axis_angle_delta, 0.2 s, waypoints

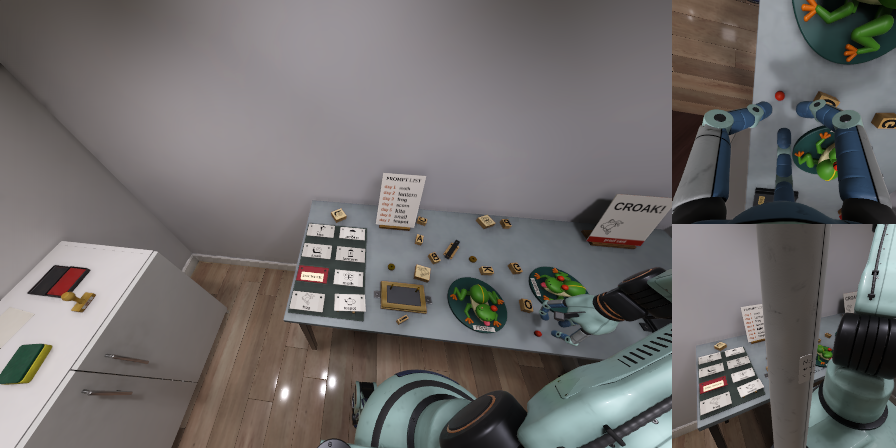R 270 -382 92, 0 1 -100, 95 -31 0, 32, tips 0 -24 146, 21 12 147, -21 12 146. Base. Camera 42 218 768, 61 7 -79, 11 -99 0

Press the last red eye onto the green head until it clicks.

position: -0.1 -0.5 -3.6; rotation: -0.91 0.03 0.41 0.5; gripper: 3.3; thumb: 0.0 0.0 0.0; index: -0.1 0.0 0.0; middle: 0.0 0.0 0.0
base: 0.0 0.0 0.0
